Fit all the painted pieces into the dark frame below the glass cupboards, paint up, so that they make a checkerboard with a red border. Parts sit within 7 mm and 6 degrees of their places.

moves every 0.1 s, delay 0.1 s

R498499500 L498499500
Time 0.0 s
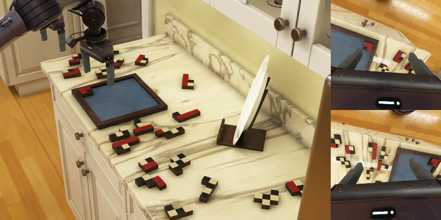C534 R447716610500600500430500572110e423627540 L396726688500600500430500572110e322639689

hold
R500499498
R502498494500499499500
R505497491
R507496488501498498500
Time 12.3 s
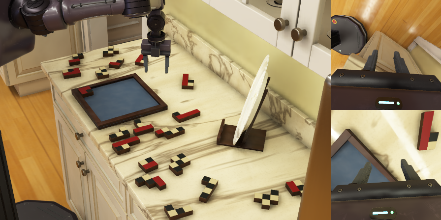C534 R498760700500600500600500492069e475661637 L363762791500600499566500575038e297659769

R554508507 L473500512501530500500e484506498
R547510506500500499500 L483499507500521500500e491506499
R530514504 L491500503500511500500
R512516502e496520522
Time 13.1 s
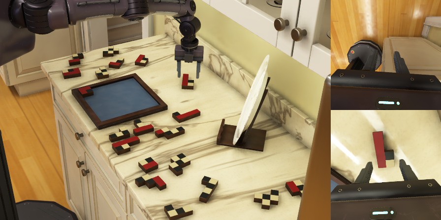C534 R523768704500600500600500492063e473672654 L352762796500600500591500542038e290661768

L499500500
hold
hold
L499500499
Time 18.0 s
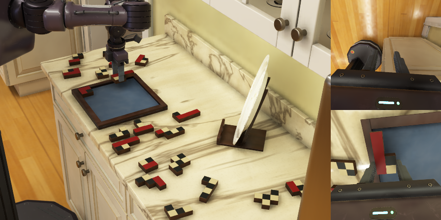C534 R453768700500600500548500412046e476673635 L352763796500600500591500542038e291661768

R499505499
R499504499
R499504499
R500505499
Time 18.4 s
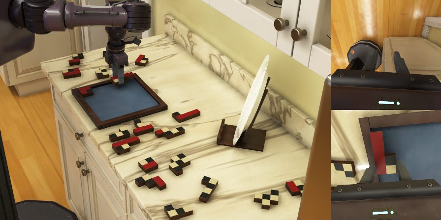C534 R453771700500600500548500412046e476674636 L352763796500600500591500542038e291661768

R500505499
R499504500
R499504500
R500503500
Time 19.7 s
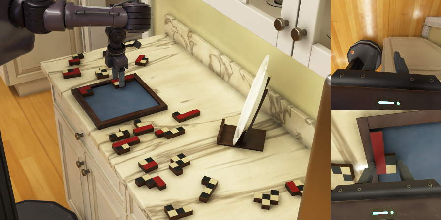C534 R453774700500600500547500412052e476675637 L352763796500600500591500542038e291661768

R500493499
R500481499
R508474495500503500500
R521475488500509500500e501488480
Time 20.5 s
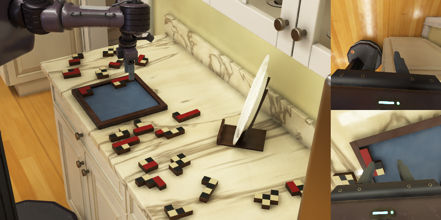C534 R470762692500600500524500403052e475671620 L352763796500600500591500542038e291661768

R551500475500522500507
R550499475500522500500
R548499476500520500500
R544499478500518499500
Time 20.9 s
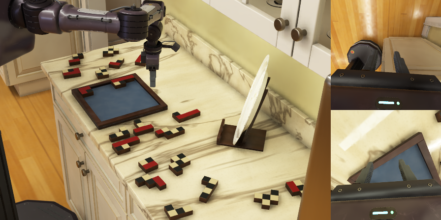C534 R494762681499600500490500400059e474671613 L353763796500600500591500542038e291661768

R535499482500515499500
R524499487500511499500
R513499492500507499503
R504499497
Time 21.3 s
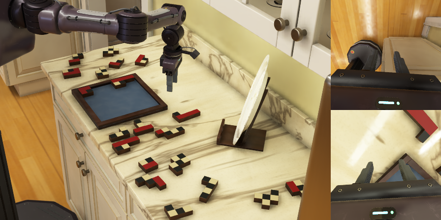C534 R507763675500600500471500404059e473672612 L353763796500600500591500542038e291661768

hold
R499499500
hold
hold
hold
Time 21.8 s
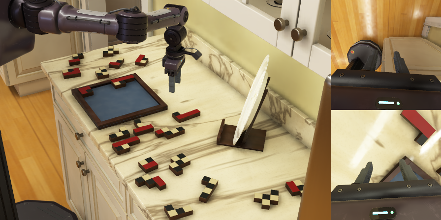C534 R509763674500600500469500405062e473672612 L353763796500600500591500542038e291661768

hold
hold
R497498500
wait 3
B500500497
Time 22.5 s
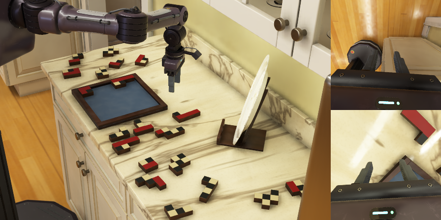C534 R508762674500600500469500405062e473672612 L353763796500600500591500542038e291661768

B500499489
B500498477
B500496464
B499495453
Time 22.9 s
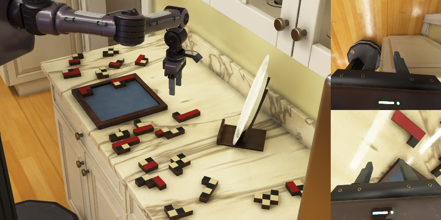C534 R510762663501600500463500407062e471672603 L363763795501600500593500536038e300661771

B499494445
B499494437
B499493431
B499493427
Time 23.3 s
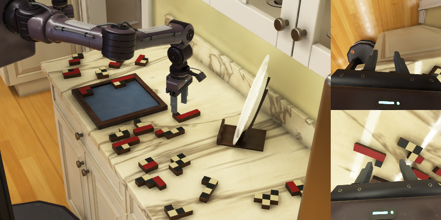C534 R512762629500600500446500416062e462672578 L392763787500600500598500518038e325661775

B499492426
B499492426
B498493428
B498494431
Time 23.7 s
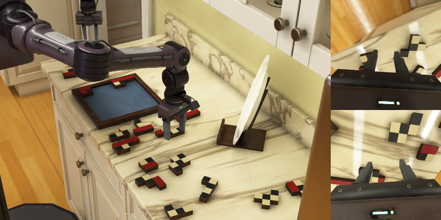C534 R505762589500600500428500431062e445672550 L425763770500600500600500495038e357661774

B499494438
B500494446
B500495456
B499497467
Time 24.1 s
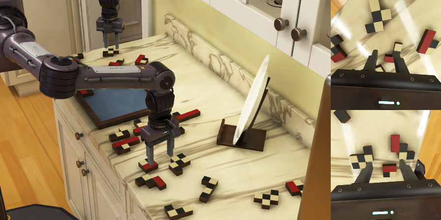C534 R494762560501600500417501444062e428672533 L446763752500600500598500478038e380661768

B499498478
B500499490
hold
hold
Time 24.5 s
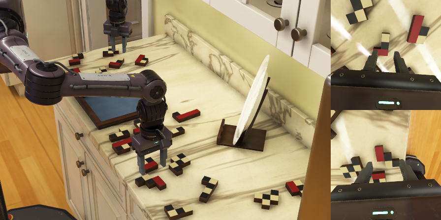C534 R491762554501600500415501447062e424672529 L450763748500600500597500474038e385661766

hold
hold
hold
hold
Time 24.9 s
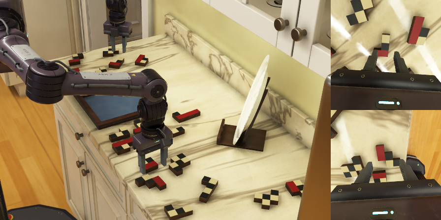C534 R491762554501600500415500447062e424672529 L450763748500600500597500474038e385661766

hold
hold
R499509502 L498510501
R500520503500499500500 L498520502
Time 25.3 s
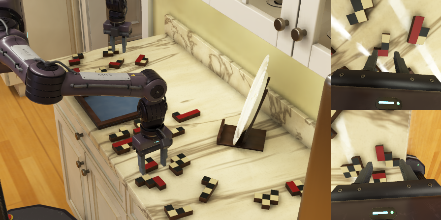C534 R491764554501600500415501447062e424672530 L450764748500600500597500474038e385662766

R501524503 L498524502500499500500
R501523502 L499523501
R499519501 L498519501
R498514501500500500473 L498514500500500500474
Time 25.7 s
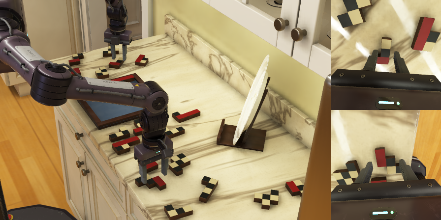C534 R492774555500600500415500447062e427675532 L450775749500600500597500475038e388667766

R498507500 L498507500
L498502500
hold
hold
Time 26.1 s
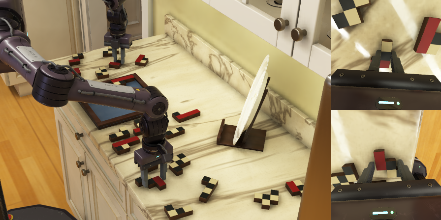C534 R491776555500600500415500447047e428676532 L450777749500600500597500475022e388668765

hold
R498497501 L499497500
R498487501 L499486500
R498476501500499500500 L499473498
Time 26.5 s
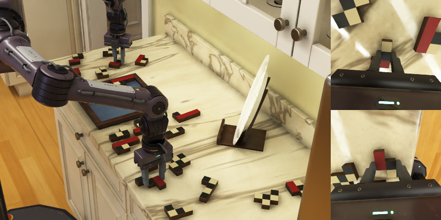C534 R491774555500600500415500447046e427675532 L450774748500600500597500475022e388667766

R495468506500495500500 L501467488500497500500
R490467514500489500500 L504470475500493500500e508487494
R482479528500477500500 L510482458500490500500e522492486
R474493541500466500500 L514495446500487500500e533501479
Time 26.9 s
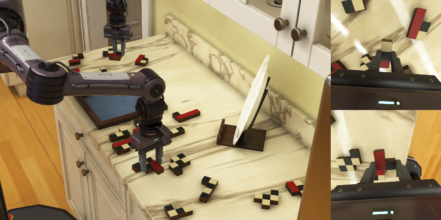C534 R487762562500600500428500431046e424672529 L452762737500600500599500484022e390662764

R471499547500462500500 L515500440500485500500e536505475
R470500548500461500500 L514500439500485500500e537506470
R469499549500461501500 L513499439500485500500e536507467
R469499549500461501500 L513499440500485500500e534509465
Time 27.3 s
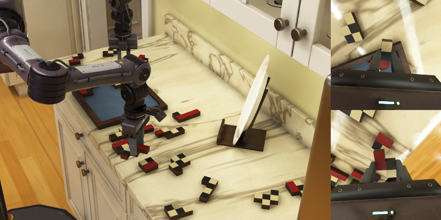C534 R474762583500600500479500402046e427672531 L460762710500600500600500507022e406664752

R469499548500461500500 L513500441499485500500e532509461
R469499547500462500500 L514500440499485499500e530505456
R472499544501466500500e523497521 L514499440500485499500e528499450
R476499539501470500500e522492523 L514499441500485500500e525503447
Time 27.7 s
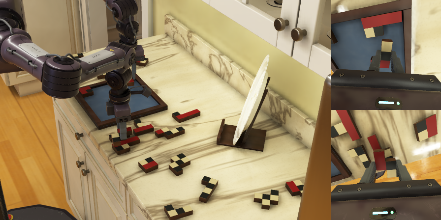C534 R461762604500600500536500407046e435671539 L467763683500600500596500530022e419665733

R482499528500477500500e519491520 L513500444500486500500e519506451
R487499519500485500500e513494516 L510503451500488499500e514503452
R492499510500493500500 L507508467500492499500e509503465
L503512484499495500500e504508479
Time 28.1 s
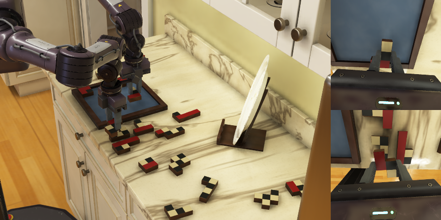C534 R456762612500600500559500419046e441668545 L472765662500600501589500546022e426667713

L500509495499498500500
hold
R499498501500500500500
hold
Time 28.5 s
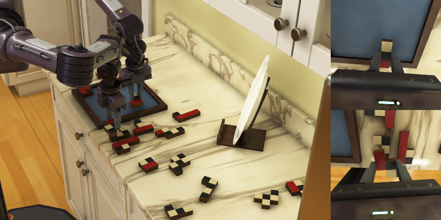C534 R456762612500600500559500419046e441669545 L473767660500600500588500548022e426669711

R499499500
hold
hold
L498499501
hold
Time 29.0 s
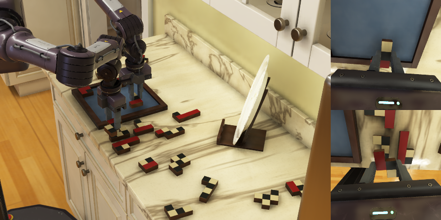C534 R456762612500600500559500419046e441669545 L472767660500600500588500548022e426669711

hold
L498499501
L498501501
L498503501
L498504501
L498504501
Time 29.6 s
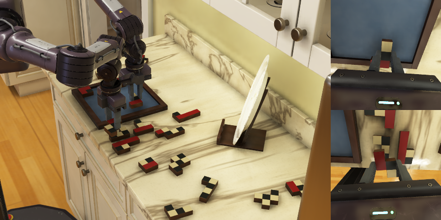C534 R456762612500600500559500419046e441669545 L472768660500600500588500548022e426669711

L498504501
L498504501
L498504501
L499504501
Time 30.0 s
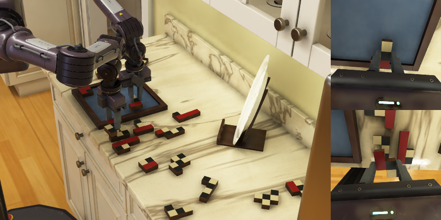C534 R456762612500600500559500419046e441669545 L472770661500600500588500548022e426670711

L499504500
L498504500500500499500
L498504500
L499503501
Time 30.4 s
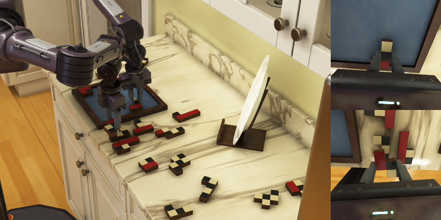C534 R456762612500600500559500419046e441669545 L472773660500600500588500548022e426672710

L499502501
hold
hold
L498499500500500500510
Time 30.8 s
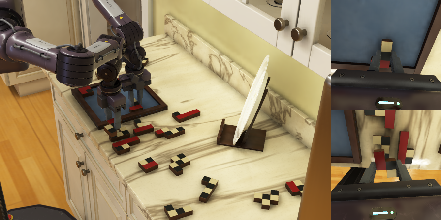C534 R456762612500600500559500419046e441669545 L472774660501600500588500548022e426672710

L498499500500500500507
L499499501
hold
L498497501
L498486501
